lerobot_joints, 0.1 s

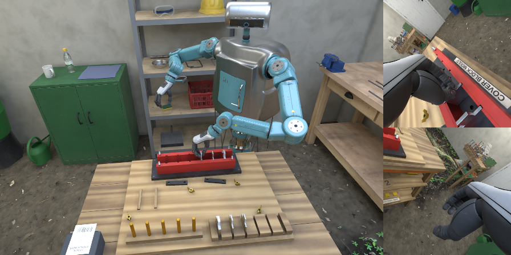R joints 42 66 -49 137 38 -80 63, 403 -257 1025, 0 1 -100, 100 0 0, 40, tips 15 19 124, 21 74 126, 4 74 125. L joints 45 49 -60 116 43 -59 22, 449 160 950, 4 3 -100, -79 62 -1, 0, tips 15 -39 124, 21 -55 125, 3 -53 126. Torso joints 394. Base. Camera 989 891 1716, -46 -69 -56, -82 57 -3
{"right_j1.pos": 41.5, "right_j2.pos": 66.0, "right_j3.pos": -49.4, "right_j4.pos": 137.0, "right_j5.pos": 37.9, "right_j6.pos": -79.9, "right_j7.pos": 63.1, "right_grip.pos": 42, "right_thumb_x.pos": 15.2, "right_thumb_y.pos": 19.2, "right_thumb_z.pos": 124.4, "right_index_x.pos": 20.6, "right_index_y.pos": 74.3, "right_index_z.pos": 125.5, "right_middle_x.pos": 3.6, "right_middle_y.pos": 74.0, "right_middle_z.pos": 125.1, "left_j1.pos": 45.2, "left_j2.pos": 49.1, "left_j3.pos": -60.4, "left_j4.pos": 115.8, "left_j5.pos": 42.9, "left_j6.pos": -59.1, "left_j7.pos": 22.4, "left_grip.pos": 0, "left_thumb_x.pos": 14.9, "left_thumb_y.pos": -38.8, "left_thumb_z.pos": 124.1, "left_index_x.pos": 21.1, "left_index_y.pos": -54.6, "left_index_z.pos": 125.2, "left_middle_x.pos": 3.3, "left_middle_y.pos": -52.6, "left_middle_z.pos": 125.6, "t1.pos": 394.0, "forward.pos": 0.0, "left.pos": 0.0, "turn_left.pos": 0.0}

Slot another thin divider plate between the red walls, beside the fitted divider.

{"right_j1.pos": 41.5, "right_j2.pos": 65.9, "right_j3.pos": -49.4, "right_j4.pos": 137.0, "right_j5.pos": 37.9, "right_j6.pos": -79.9, "right_j7.pos": 63.1, "right_grip.pos": 42, "right_thumb_x.pos": 15.4, "right_thumb_y.pos": 19.0, "right_thumb_z.pos": 124.4, "right_index_x.pos": 20.5, "right_index_y.pos": 73.5, "right_index_z.pos": 125.5, "right_middle_x.pos": 3.6, "right_middle_y.pos": 73.5, "right_middle_z.pos": 125.0, "left_j1.pos": 44.8, "left_j2.pos": 49.0, "left_j3.pos": -60.5, "left_j4.pos": 115.3, "left_j5.pos": 42.4, "left_j6.pos": -58.5, "left_j7.pos": 22.3, "left_grip.pos": 0, "left_thumb_x.pos": 13.1, "left_thumb_y.pos": -51.9, "left_thumb_z.pos": 119.1, "left_index_x.pos": 20.8, "left_index_y.pos": -46.5, "left_index_z.pos": 121.3, "left_middle_x.pos": 4.2, "left_middle_y.pos": -45.6, "left_middle_z.pos": 122.0, "t1.pos": 394.0, "forward.pos": -0.1, "left.pos": 0.0, "turn_left.pos": 0.0}
